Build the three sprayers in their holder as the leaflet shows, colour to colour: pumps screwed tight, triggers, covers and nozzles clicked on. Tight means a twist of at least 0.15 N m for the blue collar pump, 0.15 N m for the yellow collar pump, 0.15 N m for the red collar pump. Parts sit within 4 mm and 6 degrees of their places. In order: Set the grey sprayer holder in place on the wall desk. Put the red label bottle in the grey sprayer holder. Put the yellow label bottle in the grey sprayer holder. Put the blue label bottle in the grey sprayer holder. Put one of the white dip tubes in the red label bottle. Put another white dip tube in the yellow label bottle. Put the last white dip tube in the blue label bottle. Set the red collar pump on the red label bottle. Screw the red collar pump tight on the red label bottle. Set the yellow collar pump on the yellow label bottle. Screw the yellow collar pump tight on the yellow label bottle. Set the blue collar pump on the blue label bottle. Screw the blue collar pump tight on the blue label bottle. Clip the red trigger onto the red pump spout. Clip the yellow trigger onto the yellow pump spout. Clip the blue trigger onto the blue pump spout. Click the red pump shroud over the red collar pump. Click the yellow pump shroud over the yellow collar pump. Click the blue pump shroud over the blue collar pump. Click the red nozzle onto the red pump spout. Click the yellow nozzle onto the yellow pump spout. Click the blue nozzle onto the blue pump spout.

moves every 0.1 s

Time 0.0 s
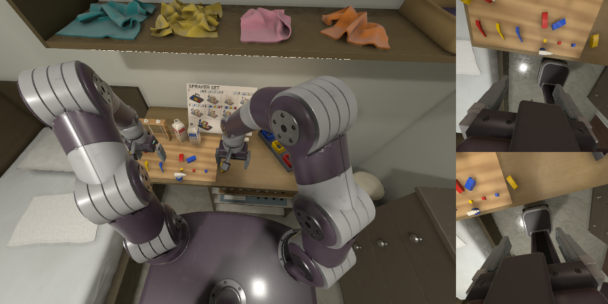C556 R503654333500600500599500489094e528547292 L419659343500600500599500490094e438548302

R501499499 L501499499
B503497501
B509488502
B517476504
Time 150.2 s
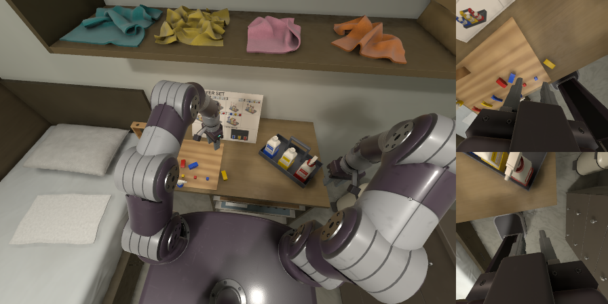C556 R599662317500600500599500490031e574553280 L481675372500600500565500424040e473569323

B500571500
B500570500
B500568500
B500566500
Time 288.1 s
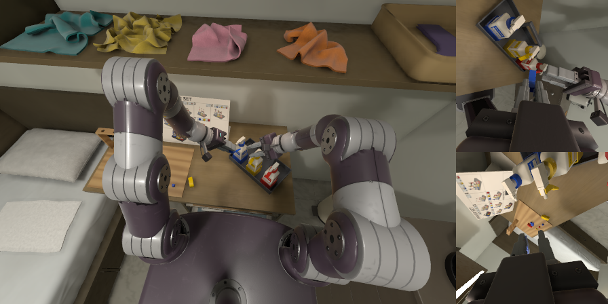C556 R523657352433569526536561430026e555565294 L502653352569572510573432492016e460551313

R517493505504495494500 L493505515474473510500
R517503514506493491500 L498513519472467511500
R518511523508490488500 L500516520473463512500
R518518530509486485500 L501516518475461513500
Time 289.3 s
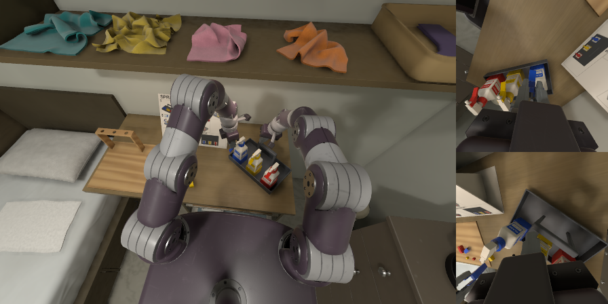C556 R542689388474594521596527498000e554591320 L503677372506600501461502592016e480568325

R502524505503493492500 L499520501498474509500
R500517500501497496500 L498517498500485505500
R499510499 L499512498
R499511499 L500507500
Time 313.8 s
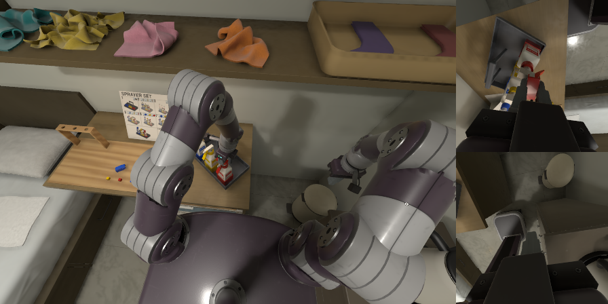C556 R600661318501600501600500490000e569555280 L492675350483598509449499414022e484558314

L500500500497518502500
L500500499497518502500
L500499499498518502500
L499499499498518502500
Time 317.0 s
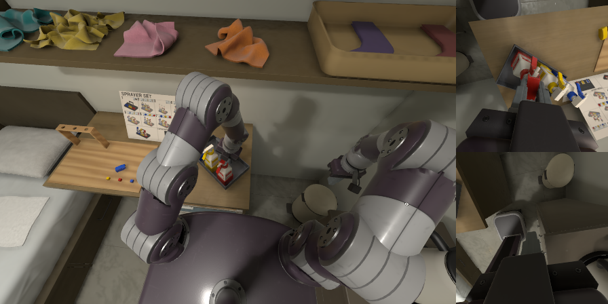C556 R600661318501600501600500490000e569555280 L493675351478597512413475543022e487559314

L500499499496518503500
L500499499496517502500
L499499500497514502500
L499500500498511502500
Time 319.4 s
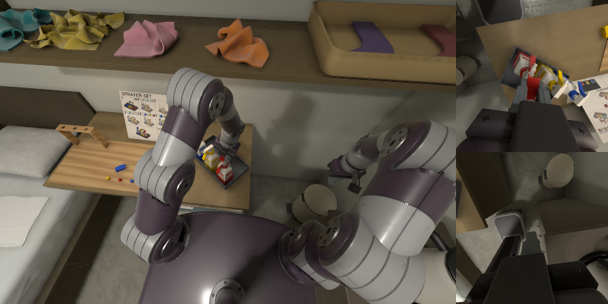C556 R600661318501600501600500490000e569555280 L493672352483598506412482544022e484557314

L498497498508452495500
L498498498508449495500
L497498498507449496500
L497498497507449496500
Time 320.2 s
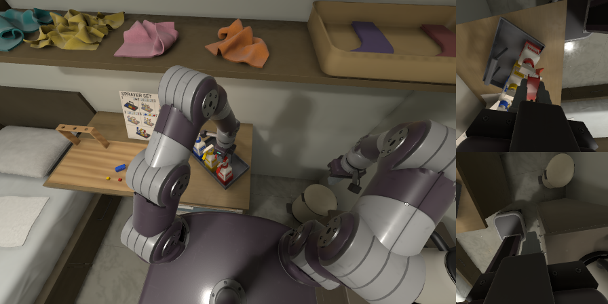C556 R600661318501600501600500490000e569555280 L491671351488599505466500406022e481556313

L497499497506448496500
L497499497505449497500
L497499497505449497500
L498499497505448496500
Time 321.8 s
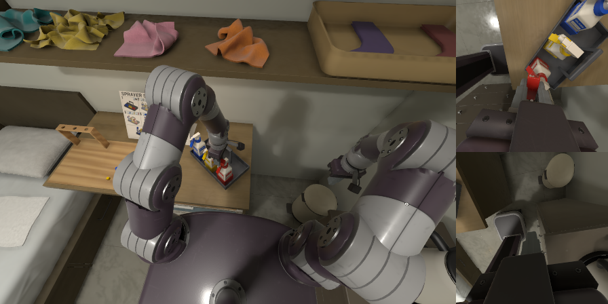C556 R600661318501600501600500490000e569555280 L488671347496600501535500594022e475555312

L498500498501448498500
L498501498501448498500
L498502498500449499500
L499501498500456499500
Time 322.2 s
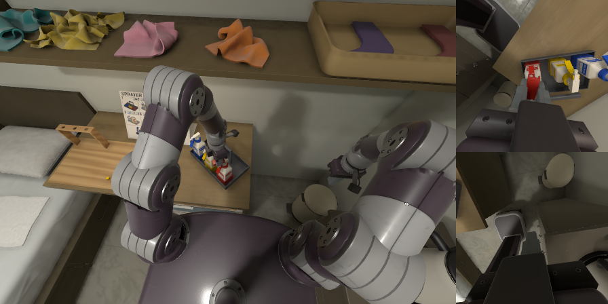C556 R600661318501600501600500490000e569555280 L487672347499600500457500590022e475555313

L499501499500467499500
L499502499500481499500
L499502499500493500500
L499501499501498500500
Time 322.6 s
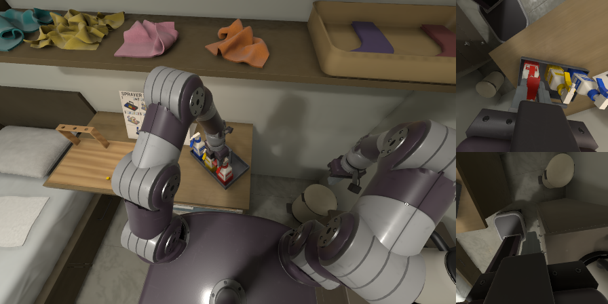C556 R600661318501600501600500490000e569555280 L487673347500600500430500572022e474556313

hold
L500499499500500500500
hold
hold
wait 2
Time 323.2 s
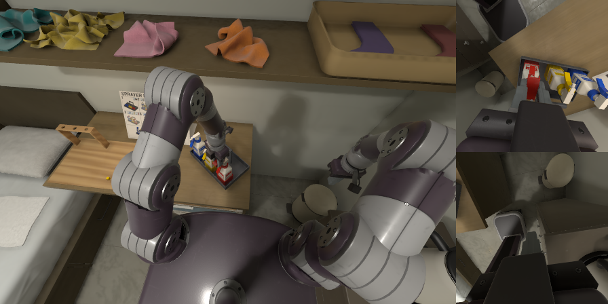C556 R600661318501600501600500490000e569555280 L487673347500600500430500571022e474556313

hold
L501500502496500498500
L505501506492501496500
L507503510489501494500
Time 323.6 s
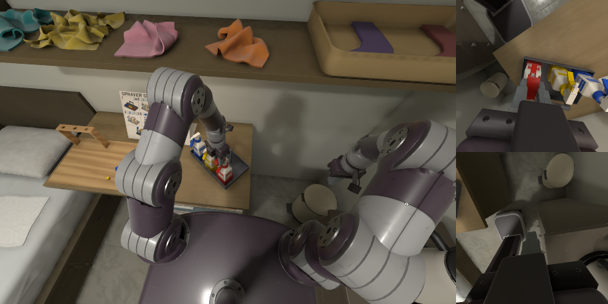C556 R600661319501600501600500490000e569555280 L489674349504600492431509571022e474558316

L509503511488501493500
L508502510489501494500
L506501507492501495500
L502503503496500497500
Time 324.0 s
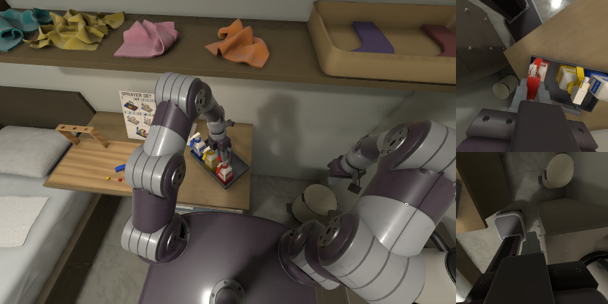C556 R600661318501600501600499490000e569555279 L492675353511597477433525570022e473565324

L500505499
L499504499500500499500
L499503499
L501501497501500501500
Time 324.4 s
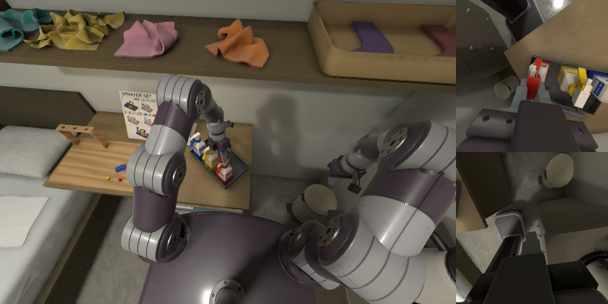C556 R600661318501600501600500490000e569555280 L492677353512596476433526570022e473567325

L502500496502500502500
L501500496506501506500
L500500497511501510500
L501501498513500510500
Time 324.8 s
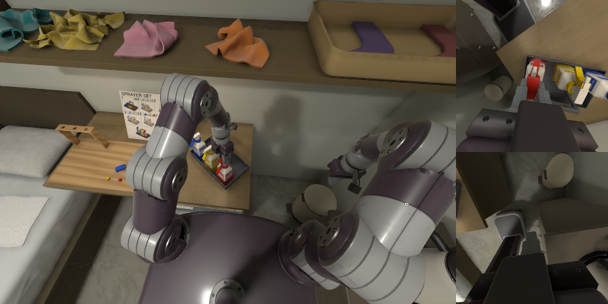C556 R600661318501600501600499490000e569555279 L493678352501599488432510572022e477564322

L500502498511499507500
L499504498508499503500
L498504499505499499500
L497503499502500498500
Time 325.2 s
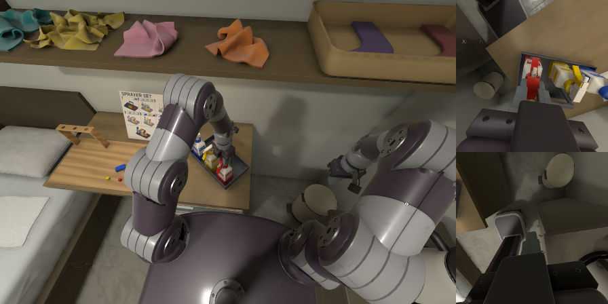C556 R600661318501600501600500490000e569555280 L493680352498600498430500572022e479563319

hold
hold
hold
L500500499501500499500
L499503500
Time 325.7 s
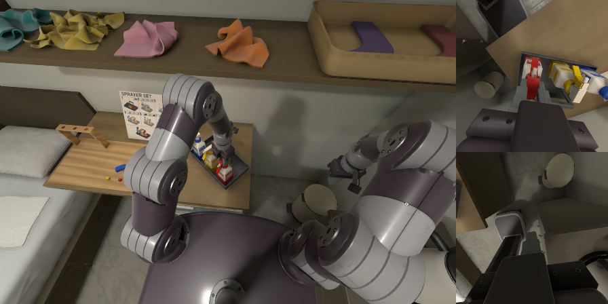C556 R600661318501600501600500490000e569555280 L493680352499600498431501572022e479563319

L498504499501500499500
L499504499
L499504499
L499504499
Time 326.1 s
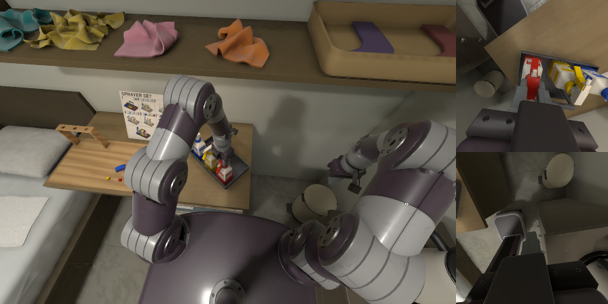C556 R600661318501600501600500490000e569555280 L493682352500600500431500572022e479564320

L499505498
L499506499
L498507499
L498508498
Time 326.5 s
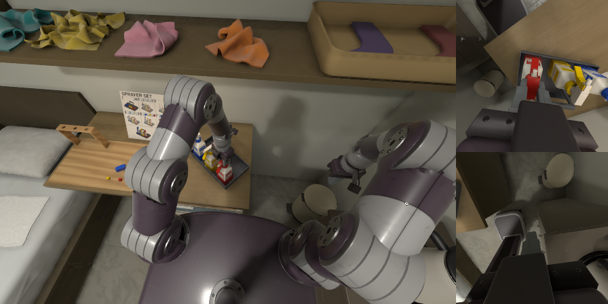C556 R600661319501600501600500490000e569555280 L493682353500600500431500572022e479564321

L499509498
L499500500500500500500
hold
L499500500
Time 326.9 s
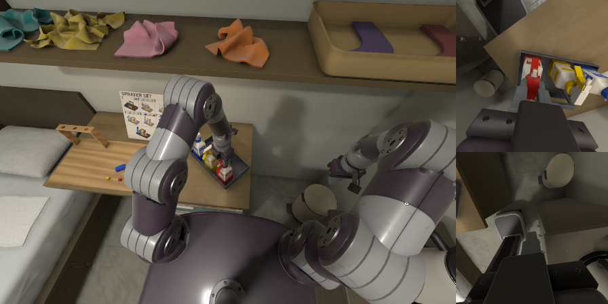C556 R600661319501600501600500490000e569555280 L493682352501600500431500572022e479564320

hold
hold
hold
L499499498499500500500
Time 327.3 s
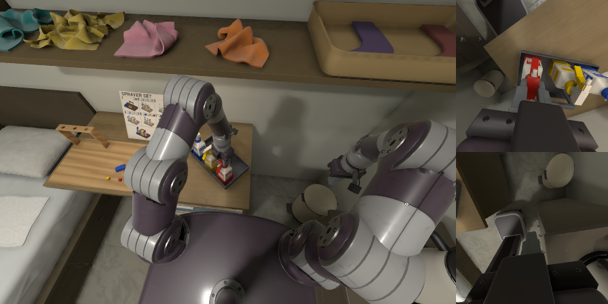C556 R600661318501600501600500490000e569555280 L493682352500600500431500572022e479564320

L499498498
L499497498
hold
hold
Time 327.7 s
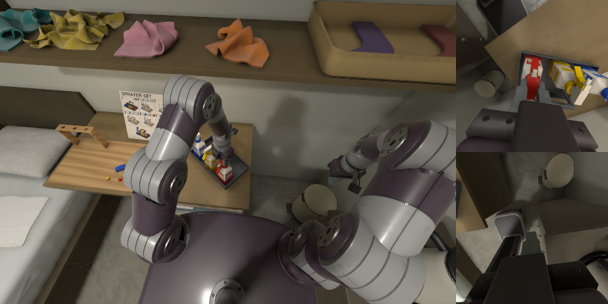C556 R600661318501600501600500490000e569555279 L493682352501600500430501572022e479564319

hold
hold
L499500499
L499502499499500500520
hold
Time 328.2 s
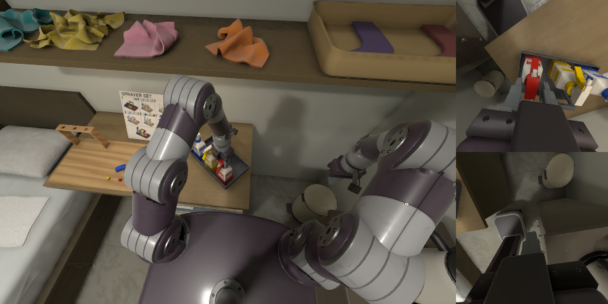C556 R600661318501600501600500490000e569555280 L493682352500600499430501572040e479564320

hold
hold
L499498499
L499489499
L498480499500500500504
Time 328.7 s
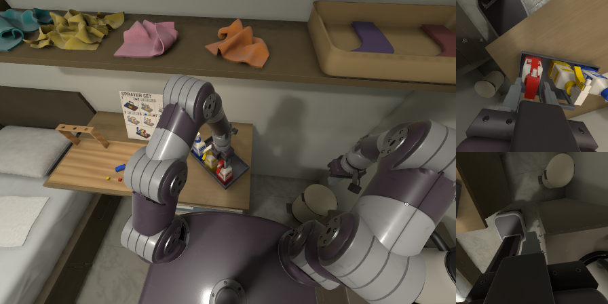C556 R600661318501600501600500490000e569555280 L493681352500600499430501572042e478563319

L493480499501504500500
L484485499500510500500
L469493500500517500500
L455501501500523500500
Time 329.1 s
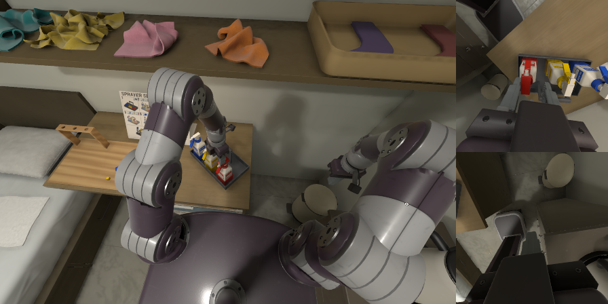C556 R600661318500600501600500490000e569555280 L487674352500600499439501579046e473558316

L445508500500528500500
L439512500500531500500
L437516500500532500500
L437518500500533501500
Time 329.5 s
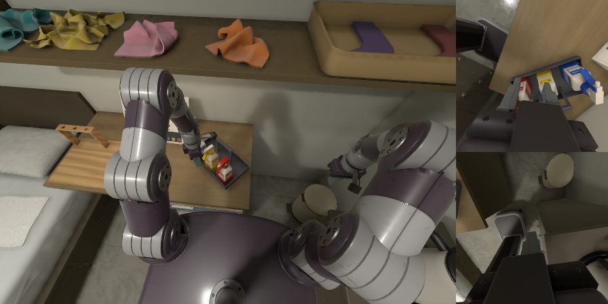C556 R600661318500600501600500490000e569555280 L463678352501600499478501598046e458560320

L438519500501533501500
L439521500500532501500
L439522500500532501500
L439523500501533501500
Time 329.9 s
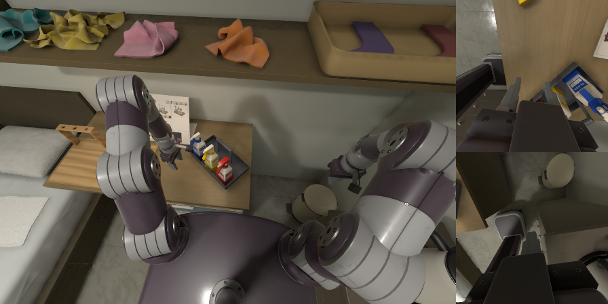C556 R600661318500600501600500490000e569555280 L433688352501600499533501594046e440567324

L440524500501533501500
L441525500500533501500
L441527500500532501500
L443529500501532501500
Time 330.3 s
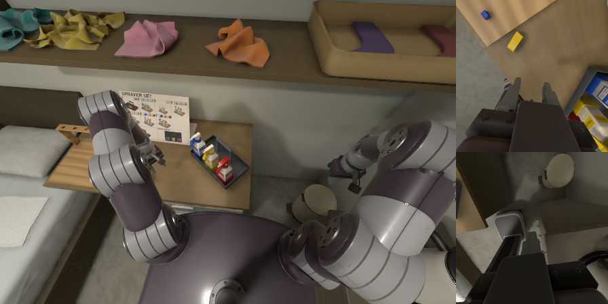C556 R600661318501600501600500490000e569555280 L407700352501600499575500566046e422580325

L448530500501531501500
L456530500500527501500
L471524500500519501500
L486517500501511501500
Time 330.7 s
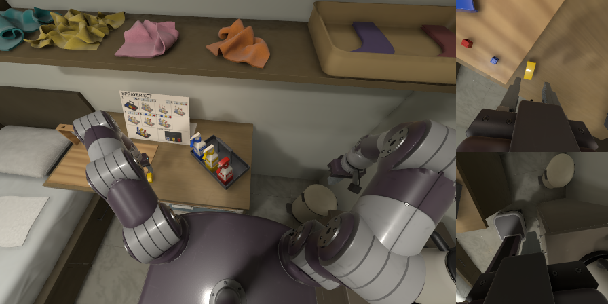C556 R600661318501600501600499490000e570555280 L388712352501600499595499532046e410595324

L496510500501505502500
L500504499
hold
hold
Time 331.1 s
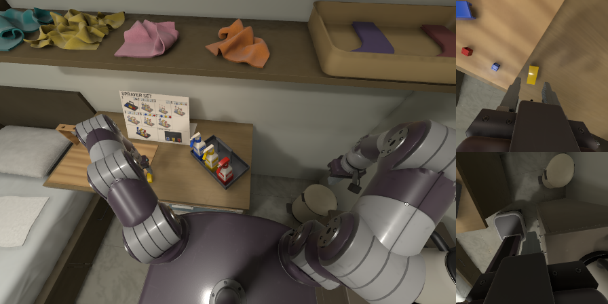C556 R600661318501600501600499490000e569555280 L387715352499600499596501528046e409598325

hold
hold
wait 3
L502499499
hold
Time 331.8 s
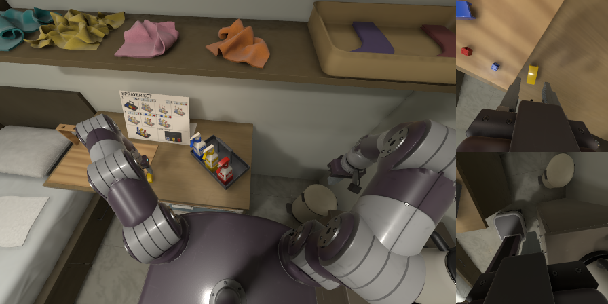C556 R600661318501600501600499490000e570555280 L387715352499600499596501528046e409597325

hold
hold
L500506499
L501514499500500499500
L501520499
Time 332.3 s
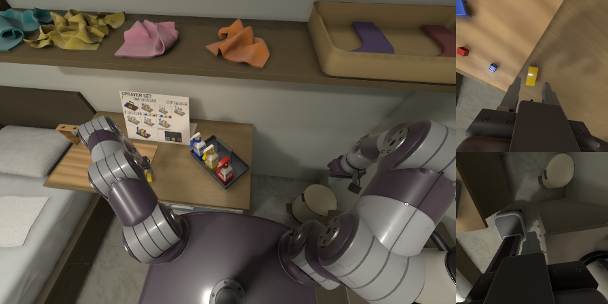C556 R600661318501600501600499490000e569555280 L387718352500600499596501528046e409601325

L500522498501500500500
L500520498
L501516499
L501510500
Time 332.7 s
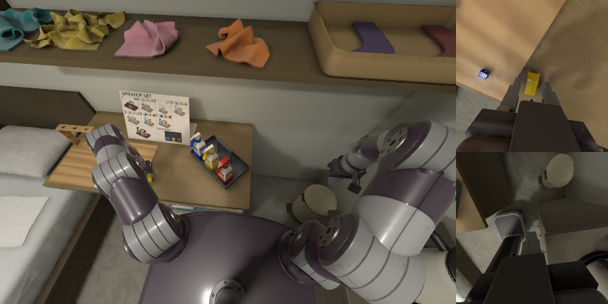C556 R600661318501600501600499490000e570555280 L387728352500600500596500528046e408609326

L501504500
L501501499
hold
L500499499
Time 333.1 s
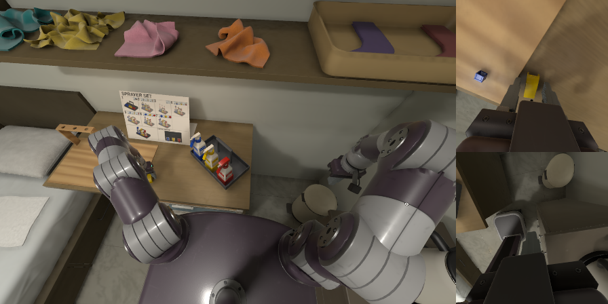C556 R600661318501600501600499490000e570555280 L387729352500600500596500528046e408610326

hold
L500499499500500500460
L500499499500500500460
L501499499500500500469
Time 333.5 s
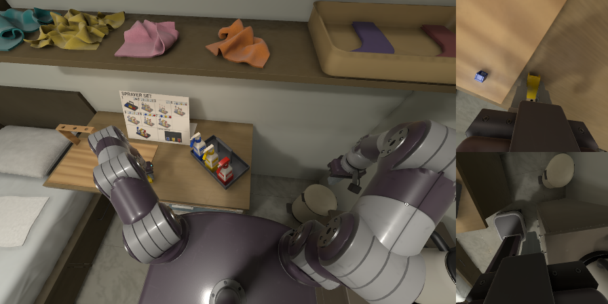C556 R600661318501600501600499490000e570555280 L387729352500600500596500528022e408611326

hold
L500497499
L500487499
L502476499500498500500
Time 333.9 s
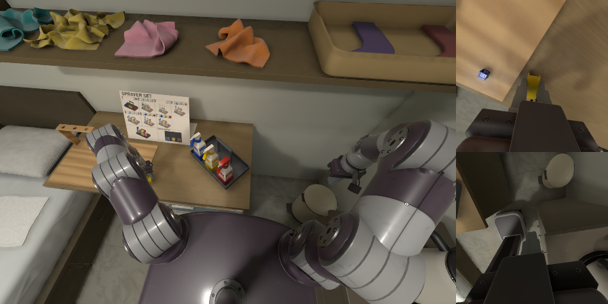C556 R600661318501600501600499490000e570555280 L388726352500600500596500529022e408608325

L509470500500490500500
L517467502500482500500
L530463504500473499500
L541460505499467499500
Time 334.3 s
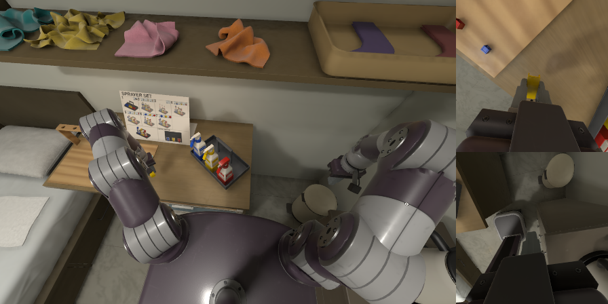C556 R600661318501600501600499490000e570555280 L397711354500600501582500558022e414593326

L546460506499465499500
L549462506499464499500
L550464507500464499500
L551465507500464499500
